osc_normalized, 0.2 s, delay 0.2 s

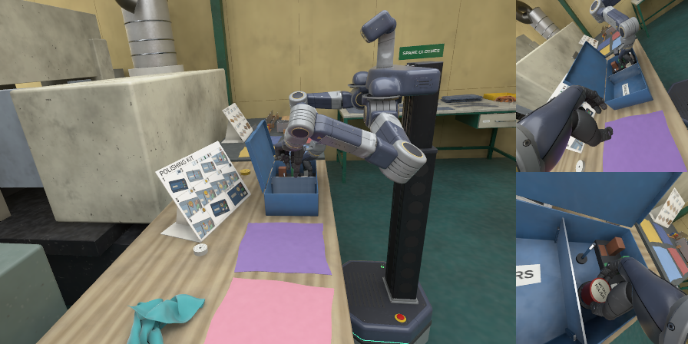R 358 -26 60, -4 5 -100, 74 -67 -7, 46, tips 16 16 124, 24 77 125, 7 77 125, -10 43 56, -22 42 51. L 384 412 269, 6 -17 -98, -32 93 -18, 36, tips 15 -21 124, 24 -72 125, 6 -72 126, -10 -40 66, -22 -39 59. Base. Camera 332 1308 603, 17 -92 -35, -98 -16 -8

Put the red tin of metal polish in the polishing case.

[0.000, -0.001, -0.009, 0.000, 0.000, 0.000, 0.35, 0.000, 0.000, 0.000, 0.000, 0.000, 0.000, 0.000, 0.000, 0.000, 0.000, 0.000, 0.000, 0.000, 0.000, 0.000, 0.000, 0.000, 0.000, 0.000, 0.000, 0.000, 0.26, 0.000, 0.000, 0.000, 0.000, 0.000, 0.000, 0.000, 0.000, 0.000, 0.000, 0.000, 0.000, 0.000, 0.000, 0.000, 0.000, 0.000, 0.000]
